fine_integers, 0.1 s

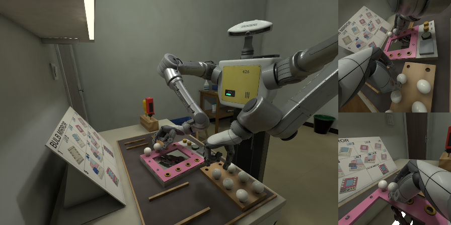R 648 -97 68, 77 -3 -64, 18 -95 26, 15, tips 15 29 134, 17 72 135, 7 48 72, -11 46 64. L 586 181 83, 0 0 -100, -52 85 0, 24, tips 14 -23 134, 16 -80 136, 7 -47 80, -11 -43 72. Base. Camera 1000 444 426, -59 -75 -29, -77 63 -5
64846,-9736,6808,26751,4139,12453,1529,1495,2863,13421,1703,7242,13511,697,4783,7157,-1075,4552,6357,58648,18058,8297,-8489,30218,-22,2438,1401,-2280,13408,1602,-8018,13586,677,-4658,7996,-1077,-4329,7152,0,0,0

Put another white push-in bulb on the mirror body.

64872,-9757,6529,26778,4153,12435,0,1360,3443,13293,1750,6790,13410,697,4787,7175,-1077,4549,6366,58648,18036,8300,-8491,30220,-8,2430,1332,-2267,13405,1590,-8021,13583,722,-4609,7954,-1079,-4329,7159,1,2,-1
